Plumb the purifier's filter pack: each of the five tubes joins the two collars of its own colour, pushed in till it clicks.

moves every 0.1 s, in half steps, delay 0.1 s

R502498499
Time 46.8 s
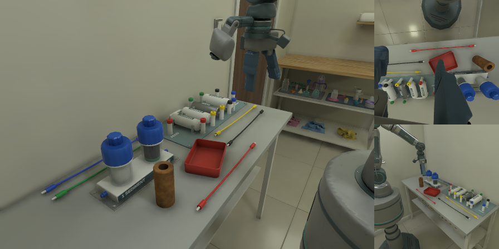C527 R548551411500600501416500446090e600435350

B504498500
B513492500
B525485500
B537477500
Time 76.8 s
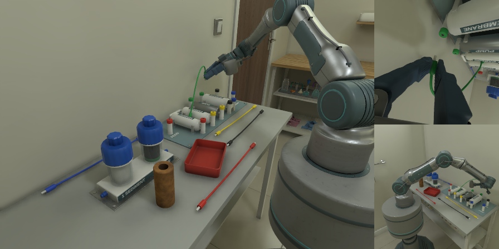C527 R526582553418558495513511401011e594500473

hold
hold
hold
hold
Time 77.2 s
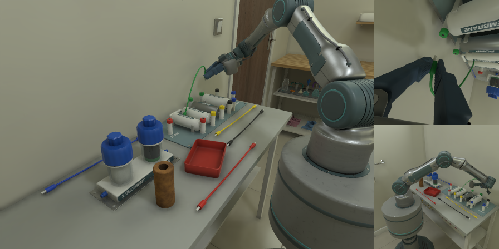C527 R526582553418558495513511401011e594501474

R499498496
hold
R498496497
R498496497
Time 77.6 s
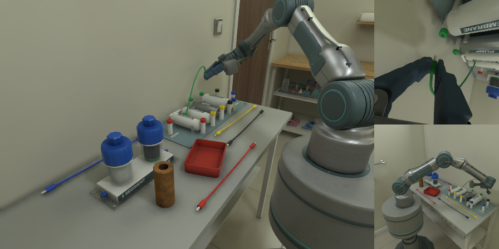C527 R526582553418558495513511401011e594500474

hold
hold
hold
hold
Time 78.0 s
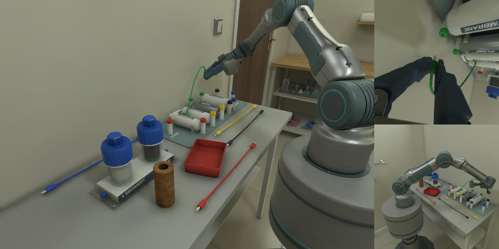C527 R526582553418558495513511401011e594500474

hold
hold
R499494496
R499482488
R496466478
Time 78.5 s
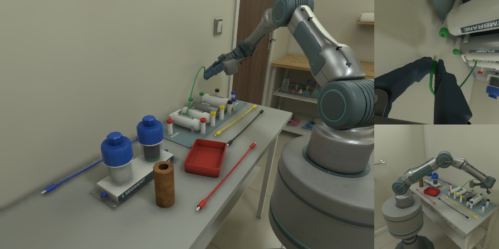C527 R526582553418558495513511401011e594500473

R493440463503498500500
R490420448503496498500
R489408437504496495500
R486408426503498493500
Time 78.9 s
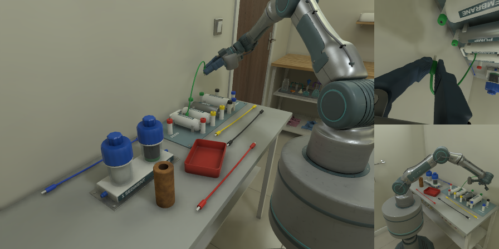C527 R525569545419558495515512402011e594487463

R485416417499498491500
R482426410496498488500
R481444401496500483500
R480462394496500481500
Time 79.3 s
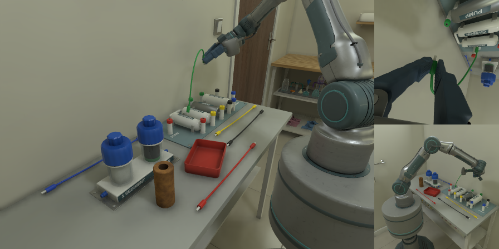C527 R522554529423564495516511402011e594472446

R482488390496502478500
R489514392495502476500
R504542399495504472500
R524558409496504471500
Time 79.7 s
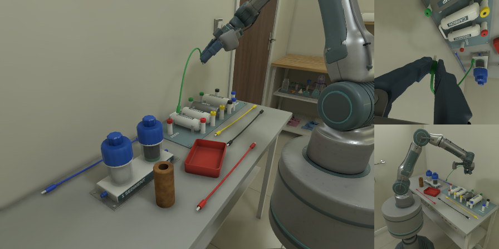C527 R519553507434575495515506401011e593462430

R550566425498502470500
R573564440499500468500
R593558458500498466500
R606552473502498464500
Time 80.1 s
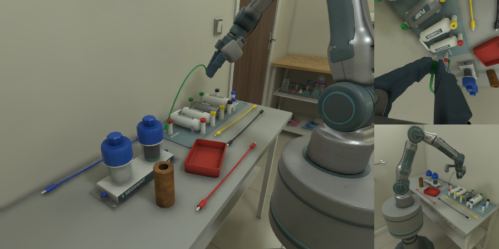C527 R530567493451587496514503401011e595459423

R613548486503498466500
R616548493503496466500
R615552499504496465500
R611558504505494462500
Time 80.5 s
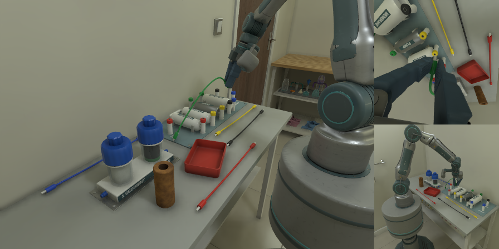C527 R552577491472596497516501401011e597459422

R603568507505494462500
R596576510504492460500
R589580510505492459500
R583582509504492458500
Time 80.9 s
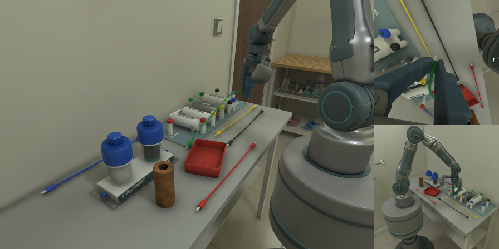C527 R572592492497600499521500402011e596462430

R575580505504490458500
R568578505502488459500
R563570502501488460500
R558562498498490462500
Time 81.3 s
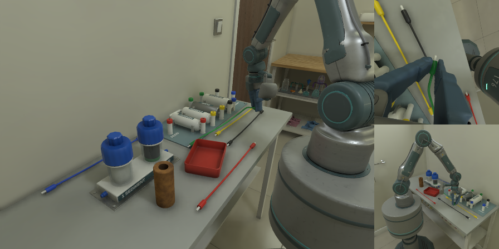C527 R587608494524597502527495404011e589470442

R550550494497490468500
R541538493497492472500
R529524492498494480500
R520512493498496487500
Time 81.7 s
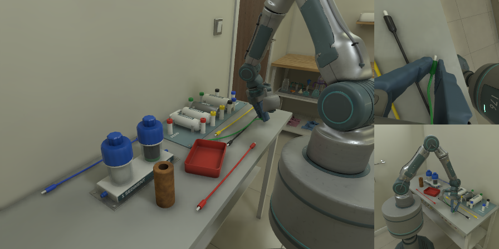C527 R596618493544590502531487406011e584477450

R509504496498498494500
hold
hold
hold
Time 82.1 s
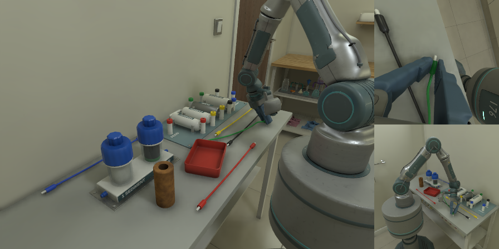C527 R598619493548588502532484407011e584478451

R502498496500500500515
R501496494
R501488494
R501478494500500497528
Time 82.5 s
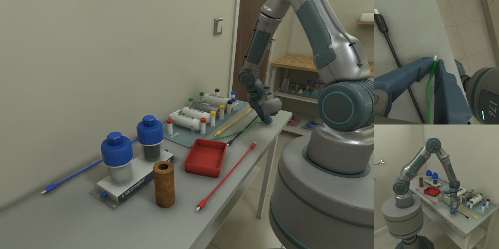C527 R598619492548588502532484407026e584478451

R504468495504498492500
R507464495507496485500
R508466494510494476500
R509470496511494467500
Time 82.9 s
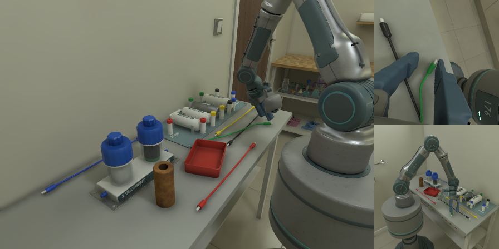C527 R599612492556583506533485407039e582476447

R508474497513492463500
R508474497513492463500
R509474496513492463500
R509472496513492463500
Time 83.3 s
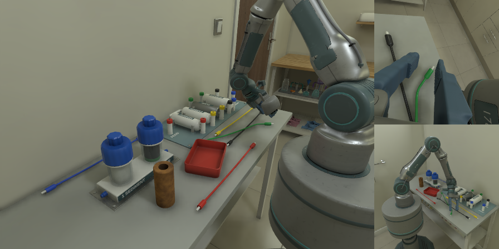C527 R601607491574566517534485407039e573479447

R509474496514492465500
R508474497514492468500
R506478498510494473500
R503484498506496481500
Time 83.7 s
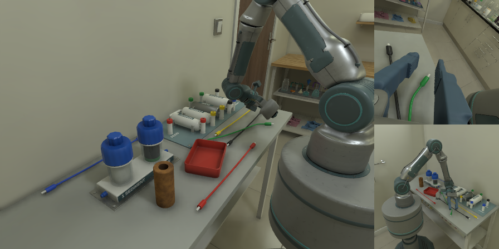C527 R602603491585546526535486408039e566484448

R502492499503498490500
hold
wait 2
R503498498
R504498499
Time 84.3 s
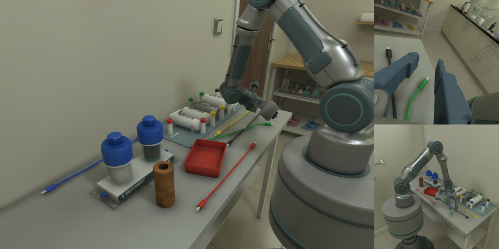C527 R602602491587542527536486408039e564486449

R504498499
hold
hold
R498506497501506502484
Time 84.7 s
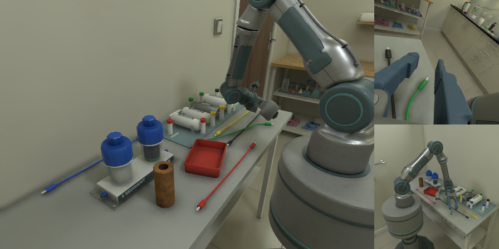C527 R603602491587542527536486408039e565486449

R495512496500514503500
R491522494499526506500
R489528491500534507500
R485534489499538508500
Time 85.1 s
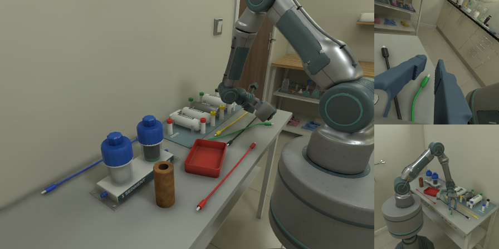C527 R601606490588545513521487403023e564490453

R485534489499538508500
R487526492499530508500
R493518493499522506500
R495508496
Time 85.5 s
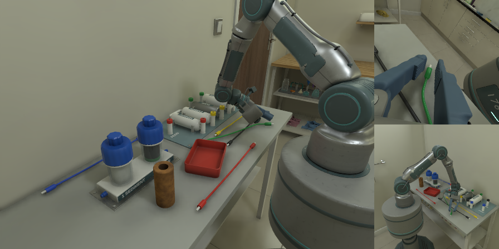C527 R598612489587549493500486401023e564495458

hold
R500498497
hold
hold
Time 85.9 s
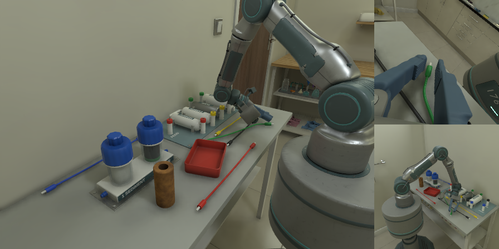C527 R598613488587549492499486401023e564496458

hold
R502502499500500500496
R502508499
R504514499
R504520499
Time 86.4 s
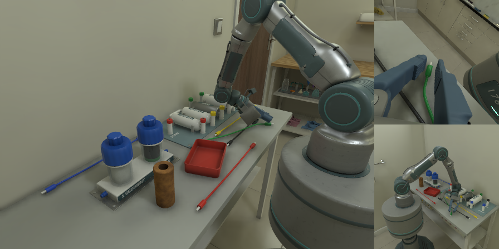C527 R598614489587549492499486401019e564497459

R503522498
R500522497
R500516497501502502500
R502510499
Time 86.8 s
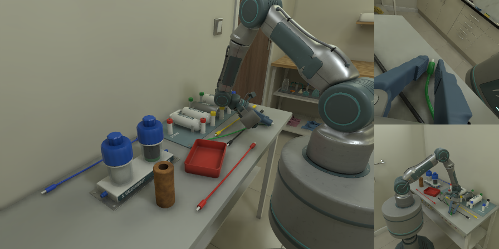C527 R598619488587549492498486401019e563501461

R502504499501500502481
R502504499
hold
hold
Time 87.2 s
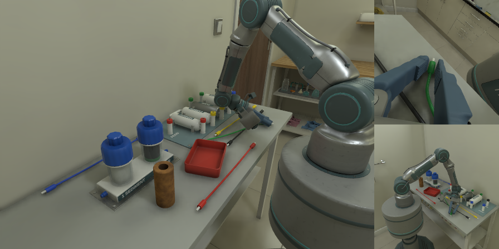C527 R598619489587549492498487401013e563501461

R500504497498500501500
hold
hold
hold
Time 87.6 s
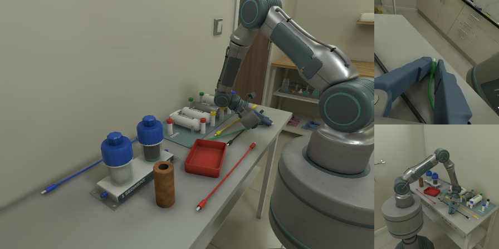C527 R598619489587549492498486401011e563501461

hold
R497492495496498505500
R491476494493498510500
R474452491488496518500
R455440488487494524500
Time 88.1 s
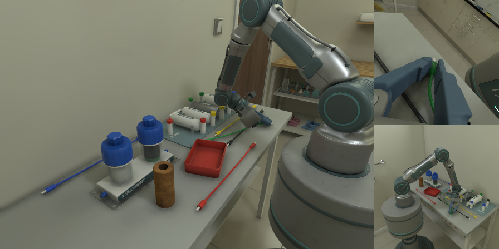C527 R597616488585553491500483401011e565495458

R429440487488492528500
R414450490489492530500
R412464497496490532500
R417476505502488533500
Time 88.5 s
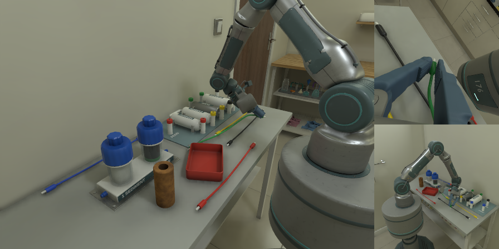C527 R582605486573567491510476403011e566483447

R427484511507486534500
R434486515510484535500
R444488518513484535500
R447488523516484536500
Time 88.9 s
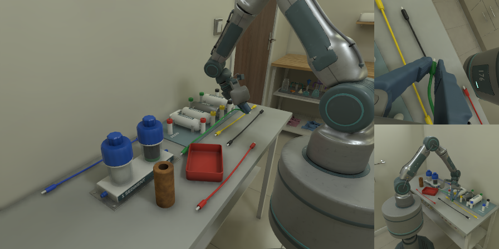C527 R568602489556583502525485404011e569475439

R449488524516484533500
R450486526516484533500
R449484529516484533500
R449480532517484534500
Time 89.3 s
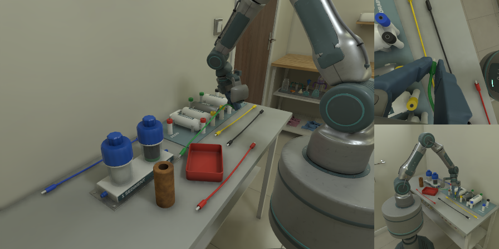C527 R557600494535592517537503407011e574469433

R447478536516484536500
R445476537513486535500
R441472542511488536500
R438468547508490539500
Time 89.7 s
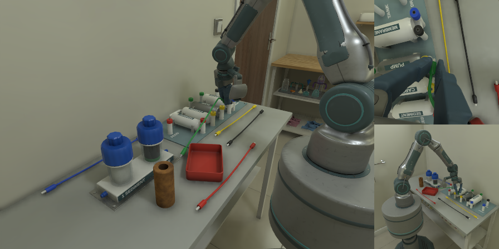C527 R546596501510595528544521413011e579466430

R437464553506490540500
R432460556504492539500
R426460558501494539500
R420458560496496540500
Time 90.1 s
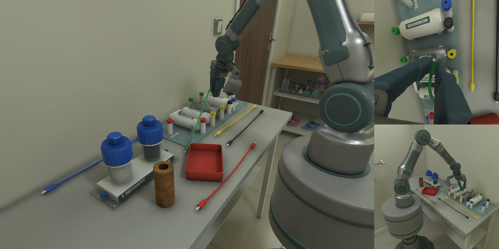C527 R532589512483593532541536416011e582466432

R417462559494498539500
R416466558492498537500
R428476554487498534500
R445486547484500529500
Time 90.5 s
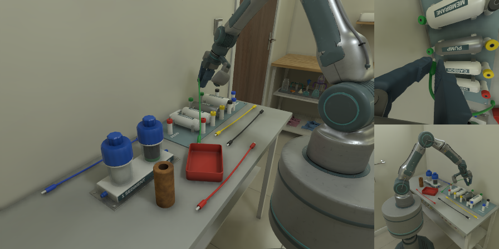C527 R516582524460588527533541415011e580472441

R467496533485500523500
R484498519489498515500
R495498506
R500498500497500502500
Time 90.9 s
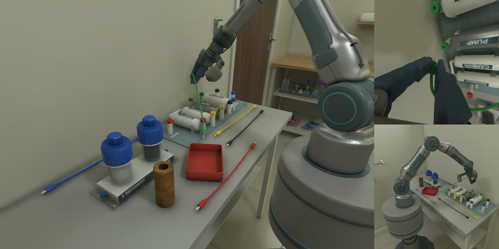C527 R510581531449584518528537412011e580477447

hold
R500498497
hold
hold
R500496497496502501500
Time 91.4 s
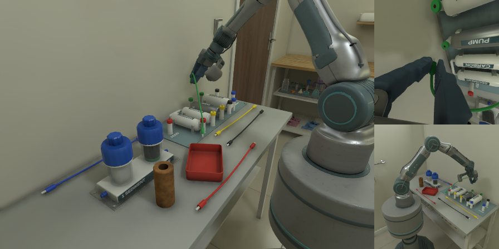C527 R509582531448584518528536411011e580477448

R500494500488506501500
R500490500480510500500
R500488500472512498500
R498486501467514499500
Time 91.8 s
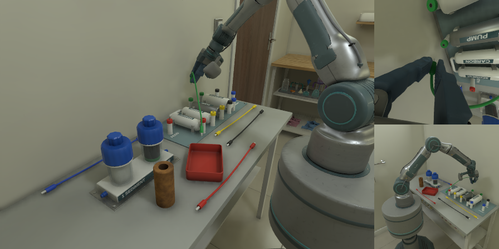C527 R509580531449586510522525406011e579479450

R500490503467514499500
R501496502470514499500
R501508502471512501500
R500534500477510502500
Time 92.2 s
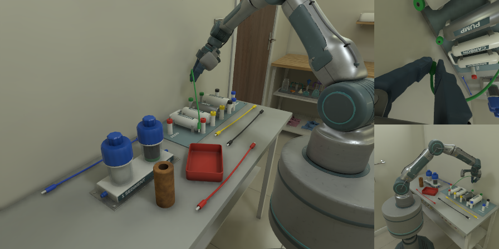C527 R509580532451587496513503401011e578485456

R500556500482508503500
R500568497490504503500
R502562499495502503500
R502548499
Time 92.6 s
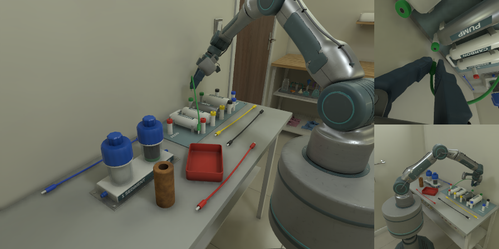C527 R509593532449585490510494401011e577493462

R501530502
R500512500
hold
R500496497
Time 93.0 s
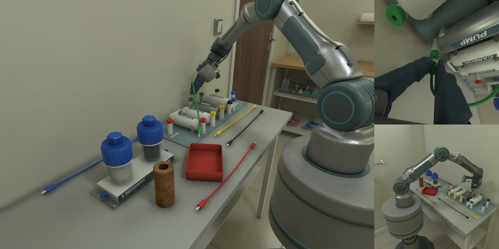C527 R509597533448585490509494401011e576495464

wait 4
R500496497
hold
hold
R499500498497502500500
R499502498
R499504498
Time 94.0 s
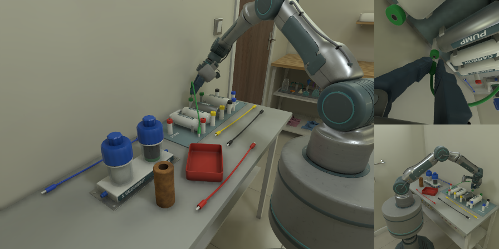C527 R509597533449585490509493401011e576495464

R500504497
R500508497
R500510497
R500512497
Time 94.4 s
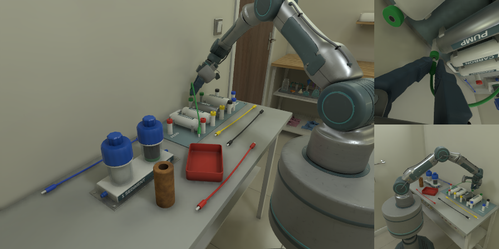C527 R509599533448585489509493401011e576496465

R500510497
R500508497
R500508497
hold
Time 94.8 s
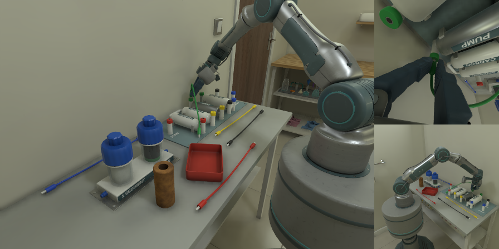C527 R509600533448585490509493401011e576497465

hold
R499512496499500496500
R498518497
R497524495499500496500
R497528495
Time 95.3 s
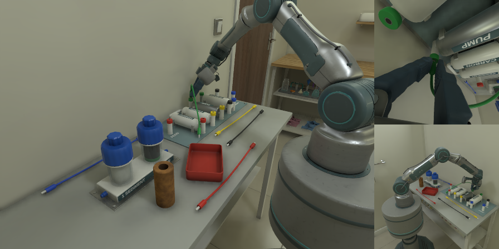C527 R509601533449585490508493401011e575497465

R497534495499500496500
R497538495498500494500
hold
hold
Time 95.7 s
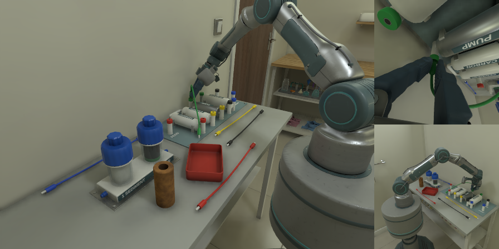C527 R508602533449586490508493401011e574499466

R497530495
hold
hold
R497520495498502497500
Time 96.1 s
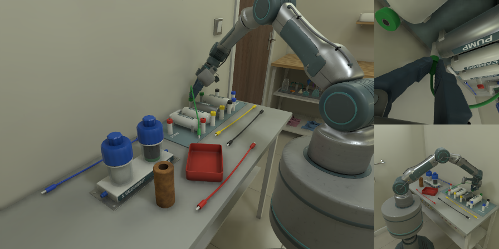C527 R508602533449586490509493401011e574499466

R499510496497502500500
R500500497498500501500
R500492497500500503500
R500490497
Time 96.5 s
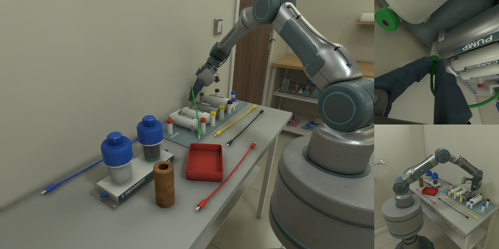C527 R508602533449585490508493401011e575498466

hold
hold
R500490497501500502514
hold
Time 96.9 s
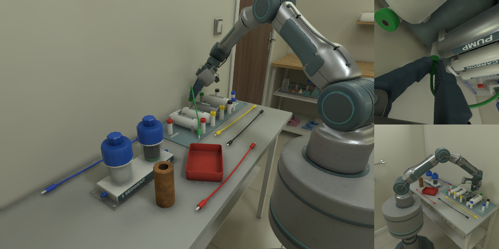C527 R508602533449585490508493401011e575497465

hold
R502490499
hold
hold
